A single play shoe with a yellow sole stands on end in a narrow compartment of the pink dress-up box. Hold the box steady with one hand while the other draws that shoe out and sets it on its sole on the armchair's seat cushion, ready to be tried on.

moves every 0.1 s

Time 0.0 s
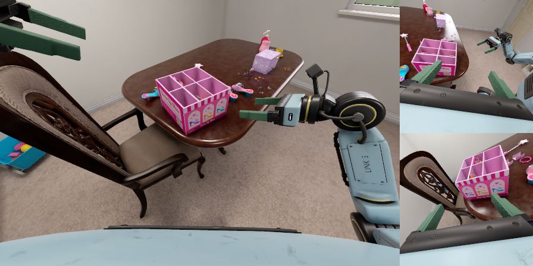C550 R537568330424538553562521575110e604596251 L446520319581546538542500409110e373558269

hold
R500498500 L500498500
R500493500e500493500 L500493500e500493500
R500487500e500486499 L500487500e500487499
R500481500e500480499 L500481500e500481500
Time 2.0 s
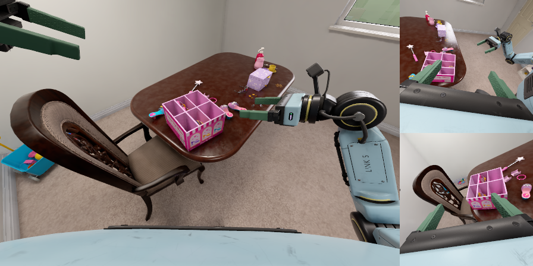C550 R538567330424538553562521575110e604596251 L446520319580546538542500409110e373558270

hold
hold
hold
hold
L505503500500501498500
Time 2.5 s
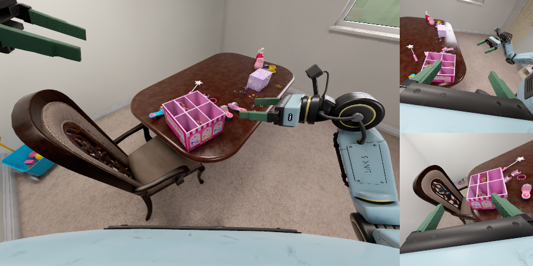C550 R537568330424538553562521575110e604596251 L446521319581546538542500409110e373559269

R500500501 L512507502501503495494
R500502503 L521512503501505491500
R499503504500501499496 L527516504501507487489
R499503504 L530518504502507485500
R500503504500501499496 L530518505502507484494
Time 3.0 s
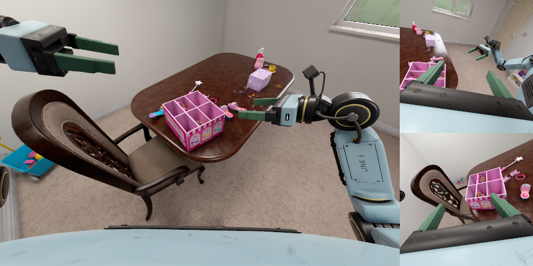C550 R537569332425539553563520575103e604596252 L459529321592526529532495405093e380573270

R500505506 L530517506502506483500
R500506507499501499497 L529516508501505482495
R500506508499501498500 L526515508501503482500
R500506508500501498495 L523513509501502481494
R500508509500501498500 L520513510500501481500
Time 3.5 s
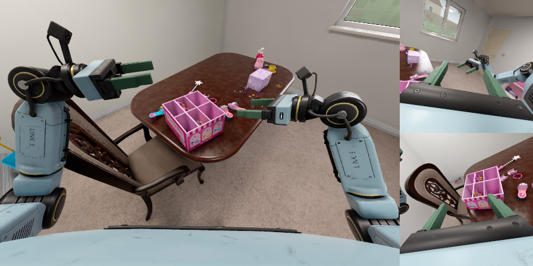C550 R537573336427541554565519573094e603596253 L473537326597493522521488403082e398593266

R500509510500501498496 L518512511499500482495e541530488
R500509511500502498500 L516512512499499483500
R500508510500502498495 L515512513498498483495
R499508510499501498500 L513513514497496483500
R499508510499501498495 L511514515497495483494
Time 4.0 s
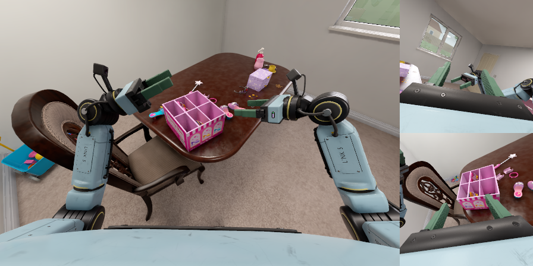C550 R537577341429544555567518572081e601596256 L481543333589463527519477404066e420607259

R500508510500502498500 L509515516496495483500
R500509510500502498495 L509516517495495484495
R500508510500501498500 L508517517494494485500
R500508511500501498496 L507518517493493486495
R500509510499502498500 L506519518491492487500
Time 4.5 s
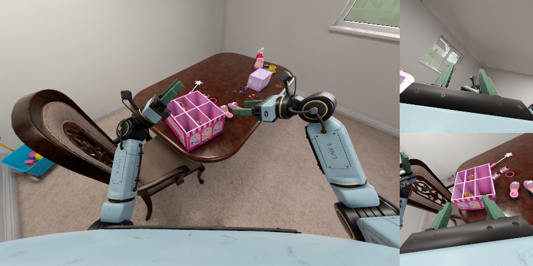C550 R537582347433547557570515570071e600596258 L485553342571443541521461410056e440612251

R500509510499502498495 L507521517490492488494
R500508510500502498500 L507522516490492489500
R500508510500501498495 L507524516489491490495e527499487
R500508510500501498500 L508525516488491491500e516500488
R500509511499502497496 L508526514487491492494e508501489
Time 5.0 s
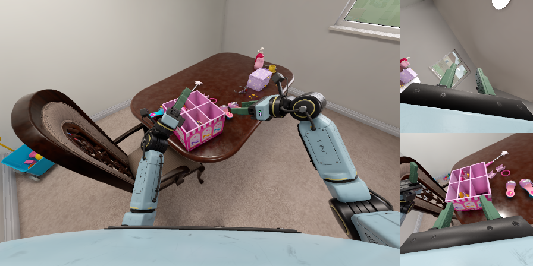C550 R537586352436550558572513568061e598596261 L488564350553441561524442422045e455612243

R499509511 L508526513486492494500e506500489
R500508510500501498495 L508527512485492495495e507500489
R500508510500502498500 L509526510484492496500e508499490
R500508510500502498500 L509525509484493497500
R499505506 L505515505490495499500
